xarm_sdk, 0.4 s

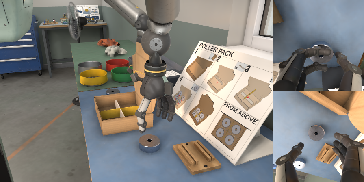R 445 -211 894, 0 0 -100, 87 49 0, 84, tips 0 -52 145, 23 50 147, 0 50 147, -23 50 147. L 578 171 821, 11 -3 -99, 25 97 0, 85, tips 0 58 145, 23 17 118, 0 -45 147, -23 17 118. Base. Camera 224 -747 1234, 27 88 -39, 95 -30 -1
right.set_servo_cartesian([445.4, -210.6, 894.2, -179.8, 0.2, 119.6])
right.set_gripper_position(569)
right.move_thumb(0.0, -51.8, 145.2)
right.move_index(23.0, 50.4, 146.9)
right.move_middle(0.0, 50.3, 146.9)
right.move_ring(-23.0, 50.4, 146.9)
left.set_servo_cartesian([578.5, 171.4, 821.3, -179.8, 6.6, 165.3])
left.set_gripper_position(572)
left.move_thumb(0.0, 57.9, 145.1)
left.move_index(23.0, 17.3, 117.6)
left.move_middle(0.0, -44.7, 146.6)
left.move_ring(-23.0, 17.3, 117.6)
base.move(0.0, 0.0, 0.0)

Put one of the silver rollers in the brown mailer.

right.set_servo_cartesian([445.4, -210.6, 894.1, -179.8, 0.1, 119.6])
right.set_gripper_position(574)
right.move_thumb(0.0, -52.2, 145.2)
right.move_index(23.0, 50.7, 146.9)
right.move_middle(0.0, 50.7, 146.9)
right.move_ring(-23.0, 50.8, 146.9)
left.set_servo_cartesian([578.9, 172.4, 821.4, -179.7, 6.6, 165.3])
left.set_gripper_position(319)
left.move_thumb(0.0, 25.9, 145.1)
left.move_index(23.0, 17.5, 117.9)
left.move_middle(0.0, -24.6, 145.7)
left.move_ring(-23.0, 17.5, 117.9)
